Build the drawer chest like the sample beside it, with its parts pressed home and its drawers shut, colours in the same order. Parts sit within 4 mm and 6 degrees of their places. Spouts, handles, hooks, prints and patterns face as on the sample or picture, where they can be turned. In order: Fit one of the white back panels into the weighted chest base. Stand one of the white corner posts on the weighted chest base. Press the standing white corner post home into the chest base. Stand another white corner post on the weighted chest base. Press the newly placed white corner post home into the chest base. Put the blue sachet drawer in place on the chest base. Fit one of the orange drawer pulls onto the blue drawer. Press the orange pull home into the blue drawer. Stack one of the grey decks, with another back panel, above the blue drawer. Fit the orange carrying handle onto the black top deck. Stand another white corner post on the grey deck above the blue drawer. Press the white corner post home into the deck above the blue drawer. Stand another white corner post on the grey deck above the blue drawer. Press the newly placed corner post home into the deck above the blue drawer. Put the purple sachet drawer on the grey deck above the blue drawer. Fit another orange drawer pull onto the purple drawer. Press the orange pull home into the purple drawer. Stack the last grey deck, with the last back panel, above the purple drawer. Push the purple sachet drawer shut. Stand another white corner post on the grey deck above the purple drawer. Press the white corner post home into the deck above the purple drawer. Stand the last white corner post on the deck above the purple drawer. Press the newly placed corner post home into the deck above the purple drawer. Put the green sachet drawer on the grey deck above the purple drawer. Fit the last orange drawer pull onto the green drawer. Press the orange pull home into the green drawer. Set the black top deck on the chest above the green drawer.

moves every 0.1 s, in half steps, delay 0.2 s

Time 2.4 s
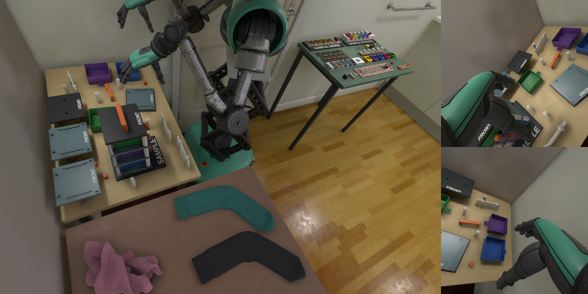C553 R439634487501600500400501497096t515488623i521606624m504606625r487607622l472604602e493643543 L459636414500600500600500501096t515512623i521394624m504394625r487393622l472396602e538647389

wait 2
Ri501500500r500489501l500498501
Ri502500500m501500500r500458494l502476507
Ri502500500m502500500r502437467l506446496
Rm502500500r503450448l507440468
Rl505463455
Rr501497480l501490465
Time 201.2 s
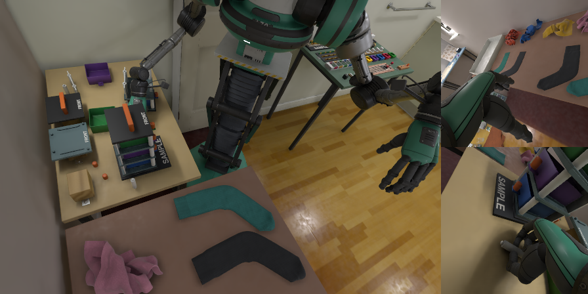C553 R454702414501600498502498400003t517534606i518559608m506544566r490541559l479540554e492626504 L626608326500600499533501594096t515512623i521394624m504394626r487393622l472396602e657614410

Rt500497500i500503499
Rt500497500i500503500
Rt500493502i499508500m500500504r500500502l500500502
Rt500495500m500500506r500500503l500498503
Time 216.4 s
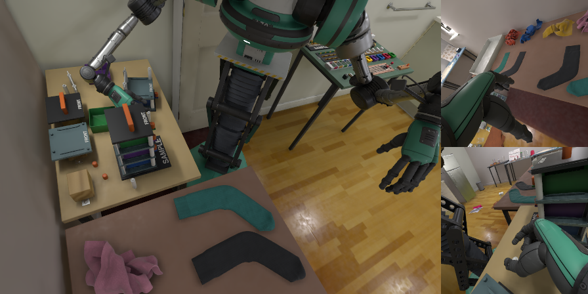C553 R457677422571560537548497413018t515524624i515570625m506543574r490541565l478539560e449611484 L626608326500600499533501594096t515512623i521394624m504394626r487393622l472396602e657614410

hold
Rt500496501i500505502m500500505
Rt500486502i500516502m499504521
Rt500474501i503524501m498526542
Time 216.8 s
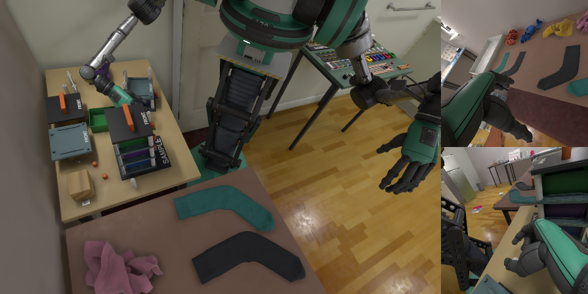C553 R457677422571560537548497413018t515524624i515570625m506543574r490541566l478539560e449611484 L626608326500600499533501594096t515512623i521394624m504394626r487393622l472396602e657614410

Rt500470498i506525499m499549544
Rt500478496i506519497m501556526
Rt500489497i506511497m502535507
Rm501518500
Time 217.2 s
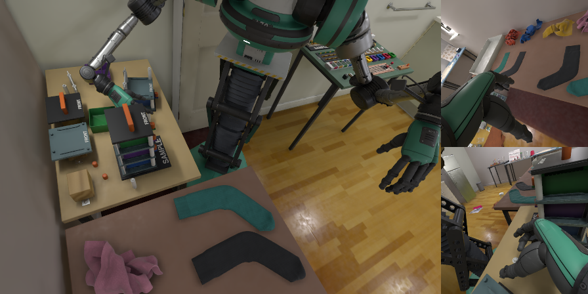C553 R457677422571560537548497413079t515495625i519598626m504578623r490541566l478539560e449611484 L626608326500600499533501594096t515512623i521394624m504394626r487393622l472396602e657614410

hold
Rm500504500
hold
hold
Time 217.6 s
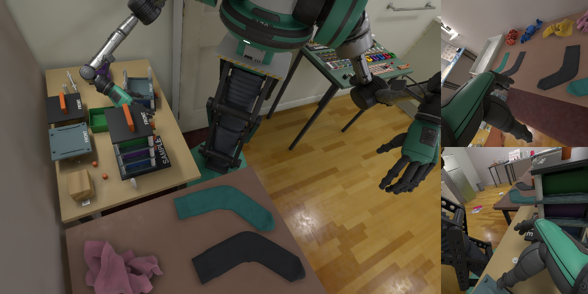C553 R457677422571560537548497413096t515488623i524606624m506606625r490541566l478539560e449611484 L626608326500600499533501594096t515512623i521394624m504394626r487393622l472396602e657614410

R500478500499500501500t500510501i500489501m500494500e489482511
R500460500497496503500t500516501i500484501m500489500
R503464503493486510500t500515501i500485501m500488500
R507480501490478516500t500513500i500487500m500488500
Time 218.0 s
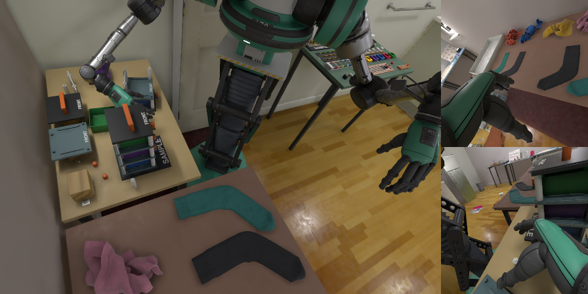C553 R457674422570561537549497413092t515494624i524599625m506603625r490541566l478539560e447608486 L626608326500600499533501594096t515512623i521394624m504394626r487393622l472396602e657613410

R506492500487474518500t500513500i500487500m500488500
R506500500484472518500t500512500i500489500m500488500
R506504500482472518500t500505500i500495500m500488500
R504504501483472517500t500503500i500497500m500495500
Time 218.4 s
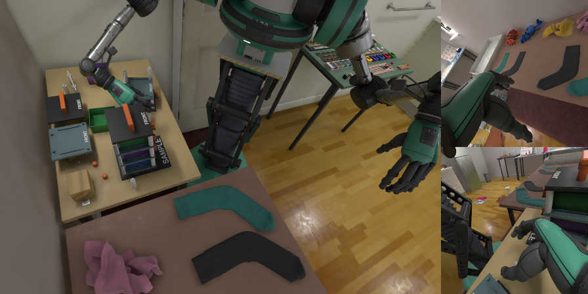C553 R457671422556572542563497422057t515512624i524580625m506587625r490541566l478539560e445604487 L626608326500600499533501594096t515512623i521394624m504394626r487393622l472396602e657613410

R503502503483472517500t500502500i500499500m500495500
R504500501482472516500t500507499i499496499m500497499l501500499
R506500503480472514500t500501500i500499500m500498500l501500500
R506502503479472513500t500506499i500497500m500497499l500500499
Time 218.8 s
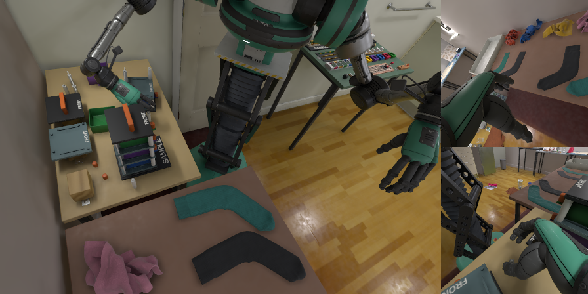C553 R458672422537583541578496437045t515517624i524576625m506578625r490541566l478539560e444602487 L626608326500600499533501594096t515512623i521394624m504394626r487393622l472396602e657613410

R503500503477472511500t500498501i500502501m500500501l500500501
R503498503479472510500
R503498503477472509500
R503500503477472509500
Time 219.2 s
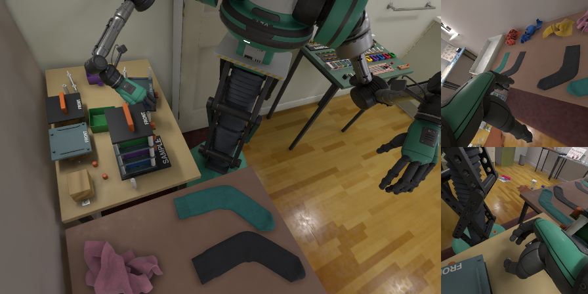C553 R458673423521592533590496456041t515520624i524575625m506576625r490541566l479539560e443600489 L626608326500600499533501594096t515512623i521394624m504394626r487393622l472396602e657613410

R504498504477472509500
R503498503477472506500l500500499
R501498504476472504500
R501498504476472501500
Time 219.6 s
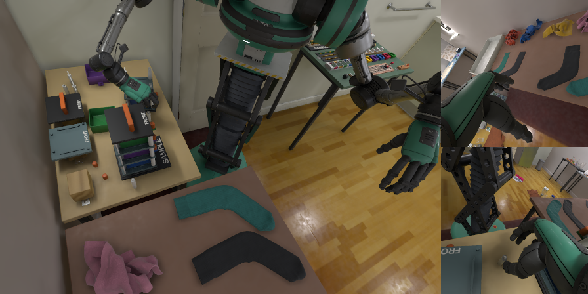C553 R458673423509598520597496476044t515518625i523576626m506576626r490541566l479539560e443598492 L626608326500600499533501594096t515512623i521394624m504394626r487393622l472396602e657613410

R501510504477474500500
R501526504479478501500
R501538504487486501500
R501540501
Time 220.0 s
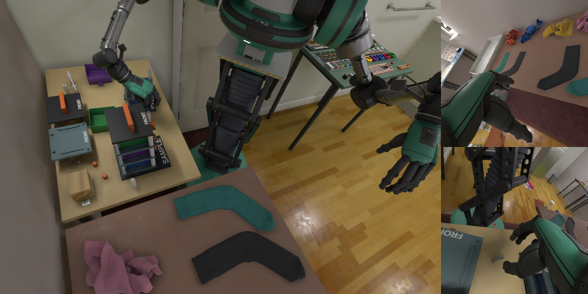C553 R458674423505600503600495496044t515518625i523576626m506576626r490541566l478539559e444597494 L626608326500600499533501594096t515512623i521394624m504394626r487393622l472396602e657613410

R499524499
R500508500500500500500
hold
hold
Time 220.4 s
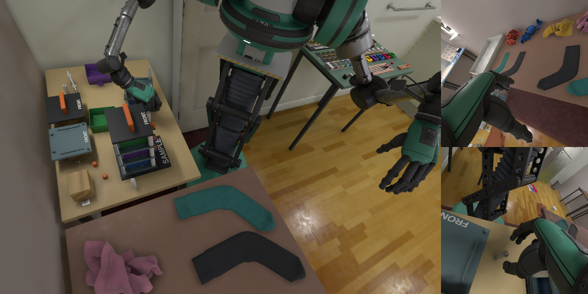C553 R458681423504600500600496501044t515518625i523576626m506576626r490541566l478539559e445600493 L626608326500600499533501594096t515512623i521394624m504394626r487393622l472396602e657613410

R500508500t500504500i500497500m500496500
R500520500t500510500i500491500m500491500
R499528499t500513500i500487500m500487500
R499530499t500513500i500487500m501487500
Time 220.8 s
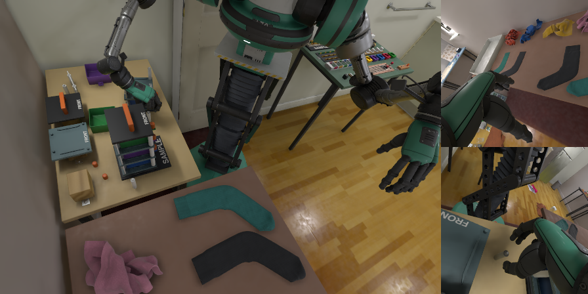C553 R458682423505600500600495501040t515520625i523574626m506574626r490541566l478539559e445602493 L626608326500600499533501594096t515512623i521394624m504394626r487393622l472396602e657613410

R500528500t500502499i500497499m500498499
R501522501t500508498i500495499m500496498r500500499
R500512500t500505500i500495500m500495500r500500501
R500506500t500504499i500497500m500497500r500499500
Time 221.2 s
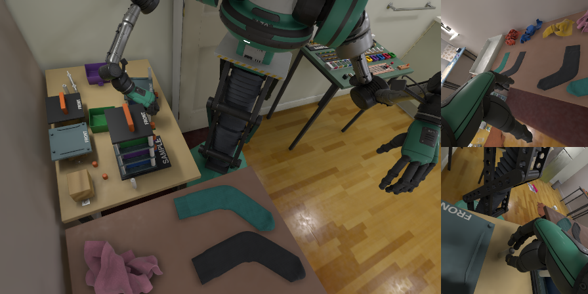C553 R458688423505600500600495501016t515531624i523562625m506563625r490541566l478539559e447605491 L626608326500600499533501594096t515512623i521394624m504394626r487393622l472396602e657613410

Rt501508497i499496498m500496498r500500498l501501498
Rt501513495i499495498m500495497r500500497
Ri499495498r500500497l501500497
Ri499494498m500494498r500500497l500500498
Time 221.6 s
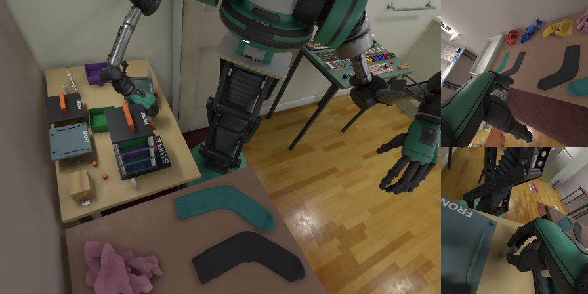C553 R458690423504600500600496501008t515536623i523559625m506559624r490540564l479539558e447606491 L626608326500600499533501594096t515512623i521394624m504394626r487393622l472396602e657613410

Ri499493498r500500497l500500498
Rr500500497l500500498
Rt501512496r500500497l501501498
hold
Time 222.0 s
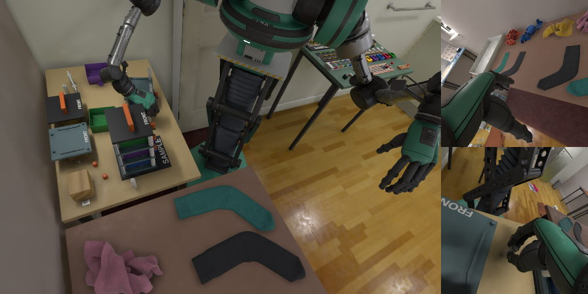C553 R458690423504600500600496501007t515537623i524559625m507559625r490540561l479540555e447606491 L626608326500600499533501594096t515512623i521394624m504394626r487393622l472396602e657613410

Rr500501497l500501498
hold
R500496500
R500478500r499501499l500501499
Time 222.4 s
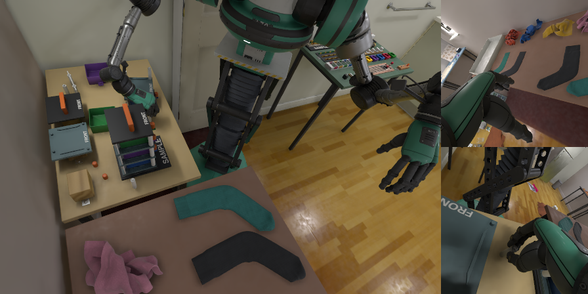C553 R458690423504600500600496501007t515537623i524558625m507559625r491541558l479541553e447606491 L626608326500600499533501594096t515512623i521394624m504394626r487393622l472396602e657613410

R500456500
R500432500e476456513
R500414500m499494497r500502499l500500499
R500402500
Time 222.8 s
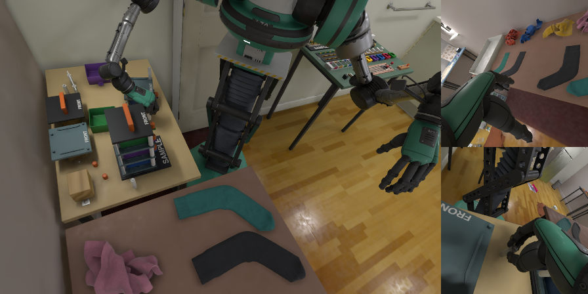C553 R458683423504600500600496501007t515537623i524559625m507559625r490542557l478542552e445600493 L626608326500600499533501594096t515512623i521394624m504394626r487393622l472396602e657614410

R501398501503500500500
R501404507506500500500
R500418520506502500500
R499454549503506500500
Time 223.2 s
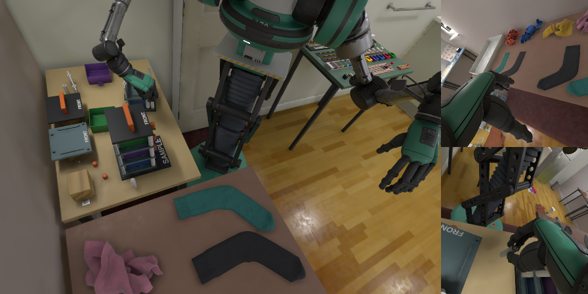C553 R458662423504600501600496501006t515537623i524559625m506558624r490543556l478542551e441589497 L626608326500600499533501594096t515512623i521394624m504394626r487393622l472396602e657614409

R497492576501510499500
R497528576499508499500e569536566
R499550558e557536542
R499554530
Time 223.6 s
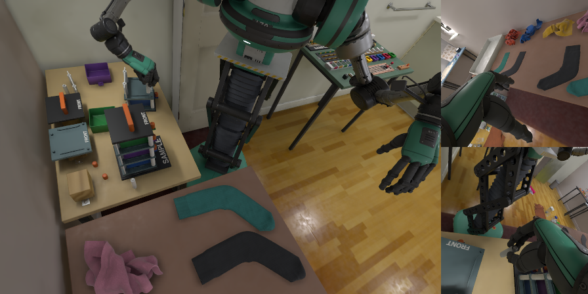C553 R458655435504600502600496496006t515537623i524559625m506558624r490543556l478542551e452593511 L626608326500600499533501594096t515512623i521394624m504394626r487393622l472396602e657614409

R499546510500500500500
R500526500
R500510500
hold
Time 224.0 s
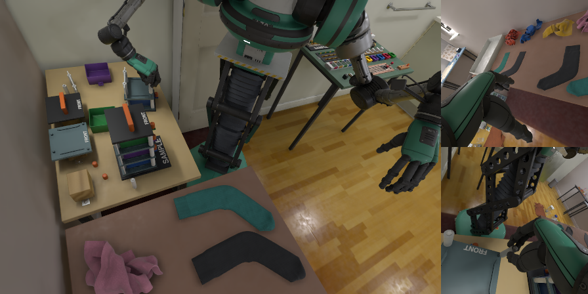C553 R458665441504600501600496495006t515537623i524559625m506558624r490543556l478542551e456597512 L626608326500600499533501594096t515512623i521394624m504394626r487393622l472396602e657614410

hold
R503500500501502499500
R503502500501502496500
R500504500
